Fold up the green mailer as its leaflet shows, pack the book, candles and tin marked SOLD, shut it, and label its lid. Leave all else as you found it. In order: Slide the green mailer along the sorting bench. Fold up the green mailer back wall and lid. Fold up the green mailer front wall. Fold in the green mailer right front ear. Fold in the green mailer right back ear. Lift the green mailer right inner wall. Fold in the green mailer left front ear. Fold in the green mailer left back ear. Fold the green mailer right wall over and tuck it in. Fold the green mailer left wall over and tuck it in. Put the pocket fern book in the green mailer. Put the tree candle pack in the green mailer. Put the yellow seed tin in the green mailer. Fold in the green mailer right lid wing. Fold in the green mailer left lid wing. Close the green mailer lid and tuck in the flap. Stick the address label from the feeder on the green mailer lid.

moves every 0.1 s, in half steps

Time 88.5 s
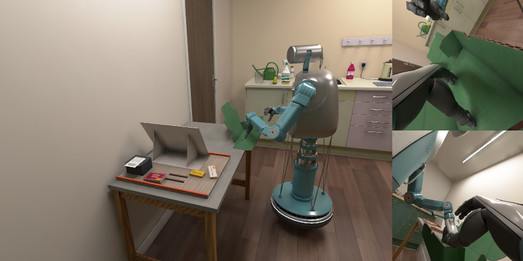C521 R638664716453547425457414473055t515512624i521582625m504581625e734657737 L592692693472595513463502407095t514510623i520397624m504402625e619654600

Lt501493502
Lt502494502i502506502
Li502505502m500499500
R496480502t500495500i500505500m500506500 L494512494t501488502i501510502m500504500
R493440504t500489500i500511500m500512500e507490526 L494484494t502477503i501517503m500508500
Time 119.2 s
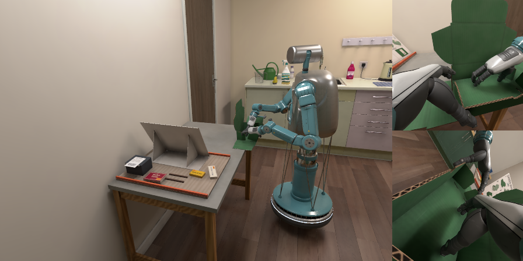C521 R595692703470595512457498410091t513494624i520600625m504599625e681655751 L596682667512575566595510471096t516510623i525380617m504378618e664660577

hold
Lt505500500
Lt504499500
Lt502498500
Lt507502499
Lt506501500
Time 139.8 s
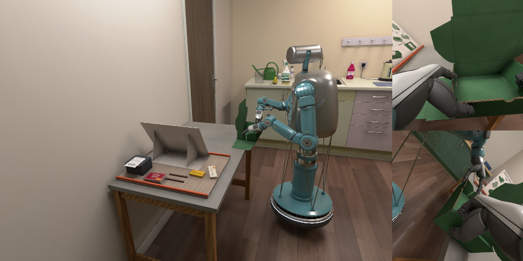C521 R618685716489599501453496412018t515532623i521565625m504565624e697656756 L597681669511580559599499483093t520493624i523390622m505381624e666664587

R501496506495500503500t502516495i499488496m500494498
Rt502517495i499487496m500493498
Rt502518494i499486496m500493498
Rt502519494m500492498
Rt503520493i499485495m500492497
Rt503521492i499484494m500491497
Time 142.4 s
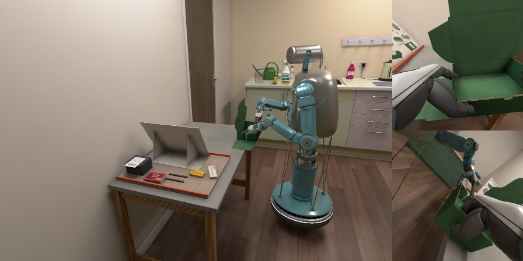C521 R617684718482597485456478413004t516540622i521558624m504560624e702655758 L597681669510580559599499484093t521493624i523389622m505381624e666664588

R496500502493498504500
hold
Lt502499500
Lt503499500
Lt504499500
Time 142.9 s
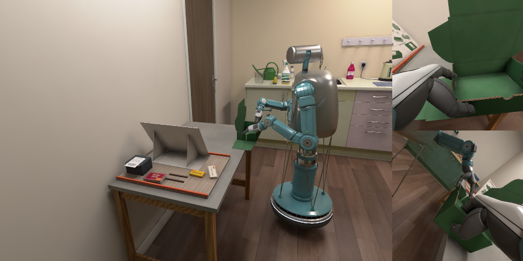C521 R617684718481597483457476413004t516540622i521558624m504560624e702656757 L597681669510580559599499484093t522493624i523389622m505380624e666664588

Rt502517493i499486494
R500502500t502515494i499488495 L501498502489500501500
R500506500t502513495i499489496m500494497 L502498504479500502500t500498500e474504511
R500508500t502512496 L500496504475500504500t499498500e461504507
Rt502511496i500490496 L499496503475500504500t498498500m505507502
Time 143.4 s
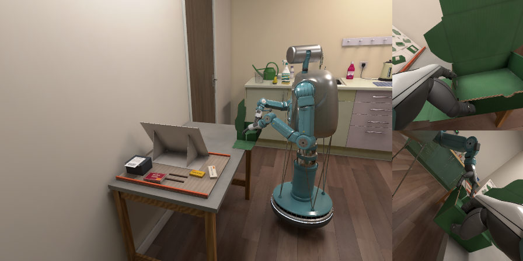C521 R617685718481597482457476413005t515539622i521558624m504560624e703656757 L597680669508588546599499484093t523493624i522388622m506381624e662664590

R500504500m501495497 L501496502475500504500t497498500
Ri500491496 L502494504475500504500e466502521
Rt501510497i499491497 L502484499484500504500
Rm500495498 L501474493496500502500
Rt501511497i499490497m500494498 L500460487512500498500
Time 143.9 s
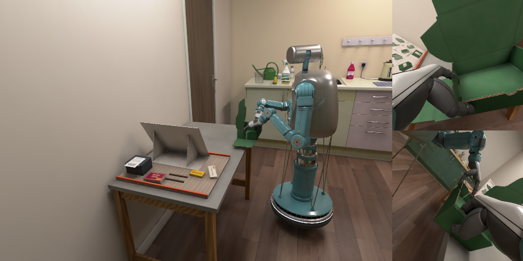C521 R617685718481597482457476413005t515539622i521558624m505560624e703656757 L598676668506594535599499485092t521492624i522389622m507381624e655665594

L495452482524502494500
L494464485520502496500
Rt502513495i500489496m500493497 L495482491511500499500t502498500
L498494496t503498500
Lt503498500
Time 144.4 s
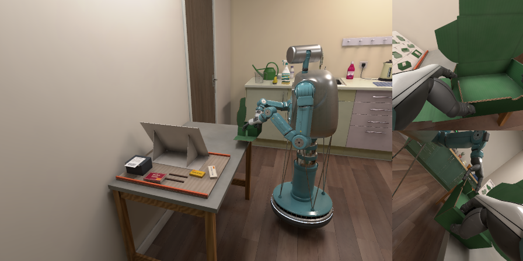C521 R617685718481597482457475413005t516539623i522558625m504559624e703656757 L597670666508589545599499484093t523494624i523390623m507380623e656664590

hold
Lt501497500i496494497
L500502500t500497500
L501512506494498501500
L504524512486498503500
L503530514483498502500
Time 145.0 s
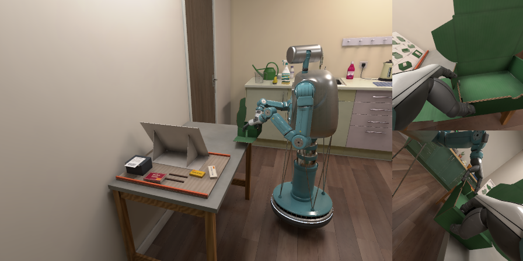C521 R617685719481597483457476413005t516539623i522557624m504559624e703655757 L597672667507590542599499484093t522494624i523390622m507380623e656665592

L502530512483500502500
L502524508489500501500
L503518505
L500514504e500500496
L500514504m504508502
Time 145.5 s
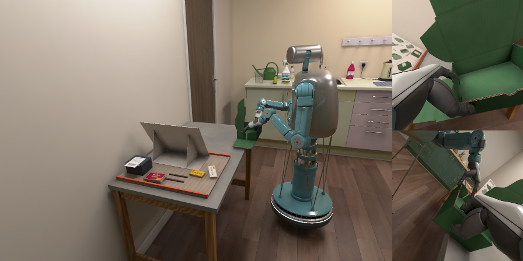C521 R617685719481597483457476413005t516539623i522558625m504559624e703656757 L597679669506594533599499485094t522493624i522388622m507381623e655665594

L499510503
Lt502498500m505508502
hold
hold
Li497497498m500490495
hold
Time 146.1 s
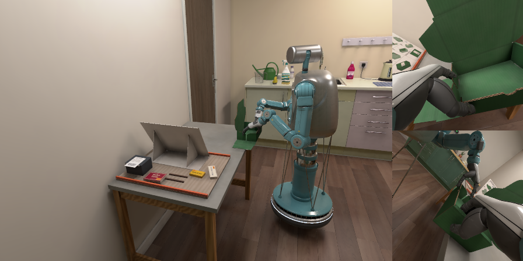C521 R617685719481597483457476413005t516539623i522558625m504559624e703656757 L597680669506594533599499485093t523493624i522388622m508381623e655665593

Lm500490495
Lt500499500i498498499m502490494
Li498500500m503490494
Lt499500500m502493496
Lm498497499
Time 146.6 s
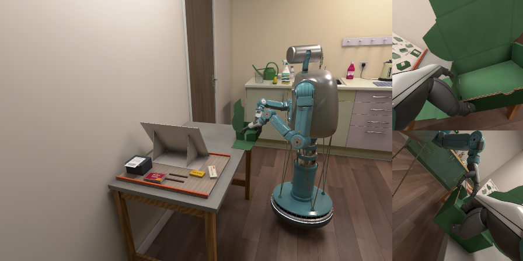C521 R617685718481597483457476413004t516539623i522558625m504559624e703656757 L597680669506594533599499485096t524491624i518385620m509364614e656665593

Lm496499500
Lm496498500
hold
Lm499498499
Lm499497498
L500498500
L502488499
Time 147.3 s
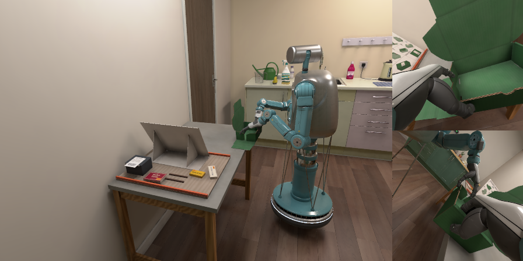C521 R617685718481597483457476413004t516539623i522558625m504559624e703656757 L597680669506594533599499485096t523491624i518385620m505358612e656665593

L502476499
L500468496507500496500
L498466492514500492500
L498462488519500490500
L497464486522500490500
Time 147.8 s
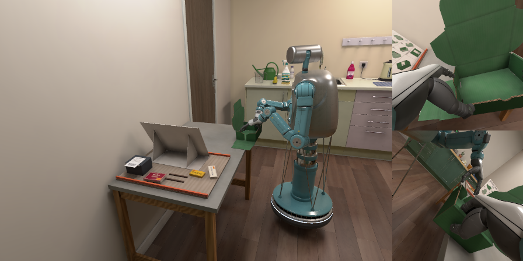C521 R617685718481597483457476413004t516539623i522558625m504559624e703656757 L598673668510591540599496484096t523491624i518385620m504357612e654665593

L497478490515500494500
L498492496505500497500
hold
hold
R495500503500494500500 L501498506504514507500t497510500i503509504m500524511
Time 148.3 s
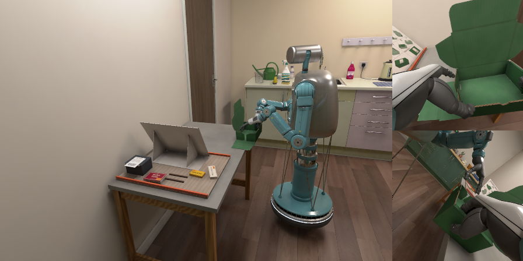C521 R617685718481597483457476413004t516539623i522558625m504559624e703656757 L597668667513587547599494484096t523491624i518385620m504357612e654665592

R490500507500488500500 L503496510509526513500t492522499i503511505m500541514
R489500508500484500500 L503496510511530517500m500535510
R490500507500486500500 L503494510512530518500t495511498i501505502m500517503
R494498506500490500500t501512496 L501494511512532518500t498501500i500503501m500504501
L501494511511532517500t499498501i500504501m500506501
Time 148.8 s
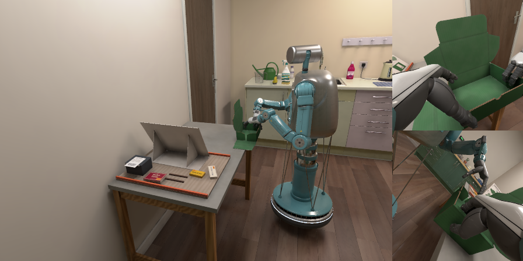C521 R614685720483597481467476409004t516539623i522558625m504559624e697654759 L598667670514585552590511458096t515511623i521397625m504396625e652662582

L502494512511532517500t500498501i500506500m500506500
L505494513511532517500t500498501i500505500
L502494512511530517500t500493501i500504500m500504500
L502494512511530517500i500505500m500505500
L503496514511532517500t500495500m500505500
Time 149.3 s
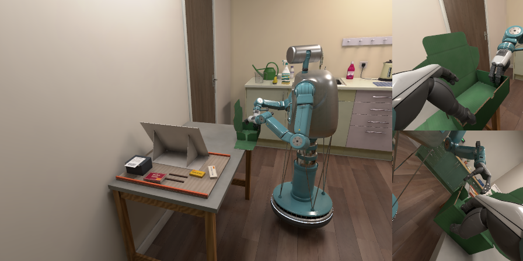C521 R614685720483597481467476409005t516539623i522558625m504559624e697654759 L599665673516582555572529436085t515504625i521405626m504404625e644657573

L501496515511532517500t500496500i500504500m500505500
L500498516511530517500t500496500i500504500m500505500
L501498520509530518500t500496500i500504500m500505500
L503498535500526521500t500496500i500504500m500505500
L504496550488522525500t500497500i500504500m500505500
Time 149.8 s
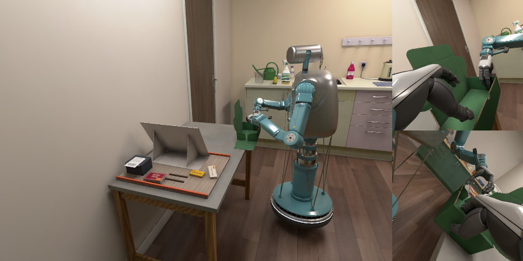C521 R614685720483597481467476408005t516539623i522558625m504559624e697654759 L599665679518581556545544422071t515498625i521411625m505412625e633652571

L505498563482520526500t500496500i500505500m500505500
L505500568482518526500i500505500m500505500
L505502568483518527500t500496500i500505500m500505500
L505504568483518527500t500497500i500505500m500505500
L504504571483518527500t500496500i500505500m500505500
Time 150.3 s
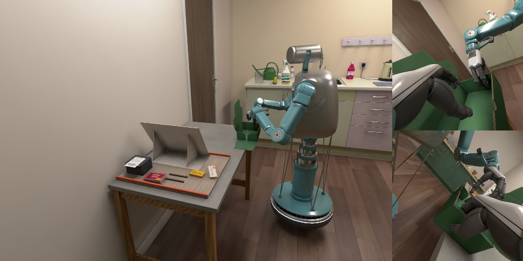C521 R614685720484597481467476408005t516539623i522558625m504559624e697654759 L600665696505592539520538410059t515493625i521419625m505420625e621654591

L504502571482518526500t500496500i500505500m499505500
L505502568482518526500t500496500i500505500m499505500
L505504568483518527500t500496500i500505500m500505500
L505508568485516524500t500496500i501505500m500505500
L505510563487512518500t500495500i501505500m500505500
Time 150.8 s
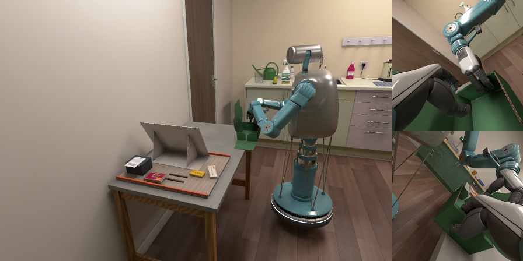C521 R614685720483597481467476408005t516539623i522558625m504559624e697654759 L600667714488596524497524403046t515488625i521426625m504427625e612650612

Rt500512496i498488495m500494498 L505512556t500495500i500505500m500505500
L504514546499502503500t500495500i500505500m500505500
L502512529t500494500i500506500m500505500
L500506513t500494500i500506500m500505500
L500502504500500500500t500494500i500506500m500505500
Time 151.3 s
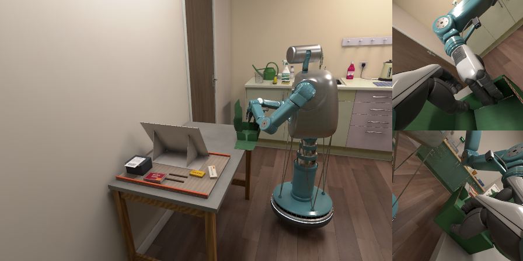C521 R614685720483597481467476408005t515539623i520558625m504559625e697654759 L600670725484596522493521402030t515480625i521435626m504435625e613648622

Lt500494500i500506500m500505500
Lt500494500i500506500m500505500
Lt500494500i500506500m500505500
L500500500t500494500i500506500m500505500
Lt500494500i500506500m500505500
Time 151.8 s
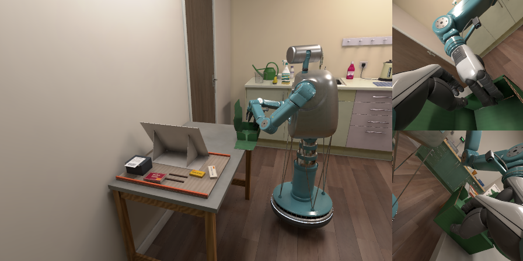C521 R614685720483597481467476409005t515539623i520558625m504559625e697654759 L600670725484596522493521402013t516471625i521444626m504443625e612648623

Lt500494500i500506500m500505500
Lt500494500m500505500
Lt500494499
Lt499493499
hold
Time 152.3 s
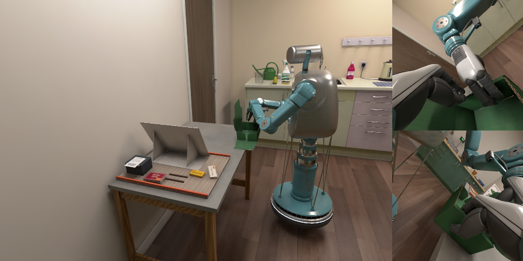C521 R614685720483597481467476409005t515539623i520558625m504559625e697654759 L600670725484596522493521402000t516463624i521449626m504449626e613648623

Lt500496500
Lt500496501
Lt501496499i499504498m500502499
L499510498500498500500t501489496i499508497m500504498
L499522494500494500500t501488495i499509496
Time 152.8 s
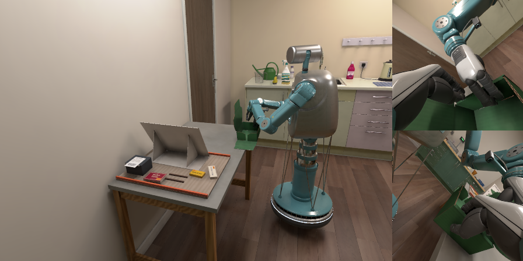C521 R614685720483597481467476409005t515539623i520558625m504559625e697654759 L600671725484596522494521402000t515459624i521450626m504450625e613648622

L499526494t501490496i499507497
L499520494t501498499i500503499m501500500
L497518495t501495498i500505498m501501499
L497524495i500508498m500503500
L498530492
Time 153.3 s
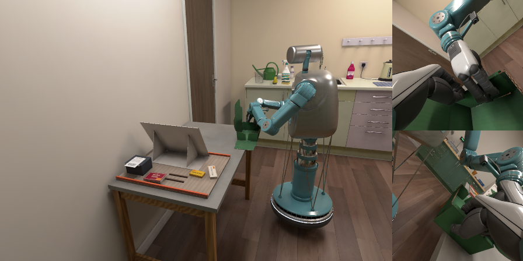C521 R614685720483597481467476408005t515539623i520558625m504559625e697654759 L600674724483596523495522403000t515458624i522450625m504452624e614650621

L497536490
L497536490
L497536490
hold
hold
L496542488
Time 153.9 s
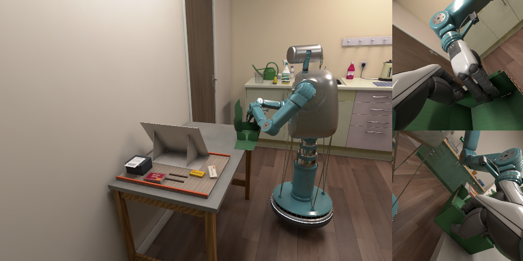C521 R615685720483597481467476408005t515539623i520558625m504559625e697654759 L600674724483596524495524403000t515458624i522450625m504453625e615650620

L496546488
hold
hold
L495550487
L494554485
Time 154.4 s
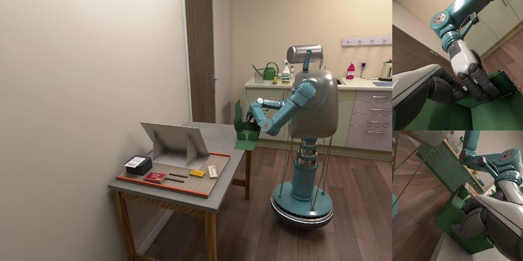C521 R615685720483597481467476408005t515539623i520558625m504559625e697654759 L600674724483595525495525403000t515458624i522450625m504453624e615651619

L494556485
hold
hold
Rt501510496i501489495m500494496 L495542487
Rt501509497i501490496m500494497 L496526488
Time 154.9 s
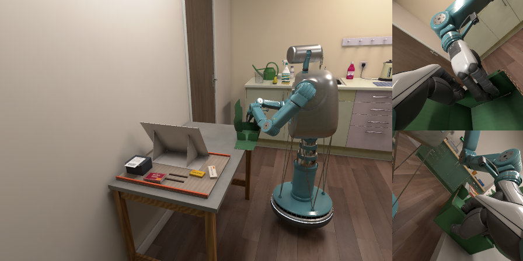C521 R614685720483597481467476409005t515539623i521558625m504559625e697654759 L600674723484595525495524403000t515457623i522449626m504453625e615651619

Rt500508497i500491496 L495512491
Rt500507498i499491497 L496500493
Rt500506498m501495497 L496494493
R499498503i500491497 L497490495t501497499i498507497m501499499
Ri500492497 Lt501494499m501502499
